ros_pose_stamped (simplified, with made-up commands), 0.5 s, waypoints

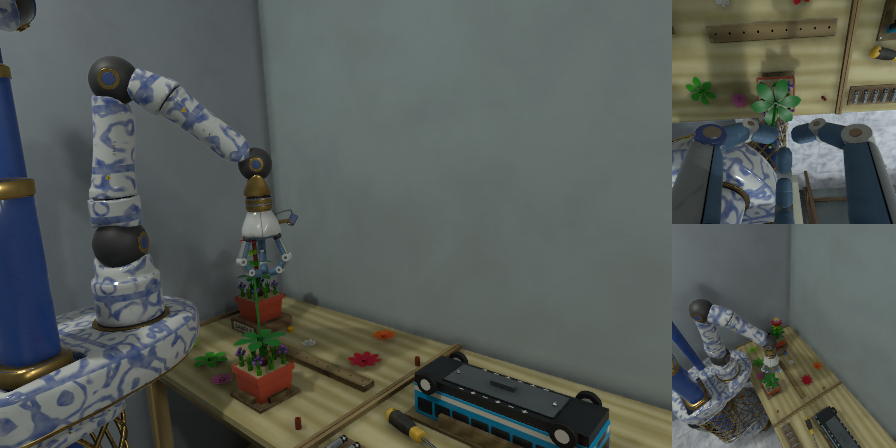R 253 -230 295, -2 -2 -100, -72 -69 3, 20, tips 0 -18 133, 16 9 133, -15 9 132. Base. Camera -552 -942 599, 83 53 -18, 53 -85 -6
pose: {position: {x: 0.2531, y: -0.2296, z: 0.2952}, orientation: {x: 0.920, y: -0.391, z: -0.007, w: 0.011}}
gripper: {position: 0.0198}
thumb: {thumb_x: 0.0000, thumb_y: -0.0181, thumb_z: 0.1326}
index: {index_x: 0.0156, index_y: 0.0086, index_z: 0.1325}
middle: {middle_x: -0.0153, middle_y: 0.0092, middle_z: 0.1323}
base: {forward: 0.0000, left: 0.0000, turn_left: 0.000}

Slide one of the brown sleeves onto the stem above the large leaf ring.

pose: {position: {x: 0.2249, y: -0.2761, z: 0.1357}, orientation: {x: 0.805, y: -0.593, z: 0.001, w: -0.001}}
gripper: {position: 0.0194}
thumb: {thumb_x: 0.0000, thumb_y: -0.0178, thumb_z: 0.1320}
index: {index_x: 0.0153, index_y: 0.0083, index_z: 0.1323}
middle: {middle_x: -0.0153, middle_y: 0.0093, middle_z: 0.1326}
base: {forward: 0.0001, left: 0.0001, turn_left: 0.000}
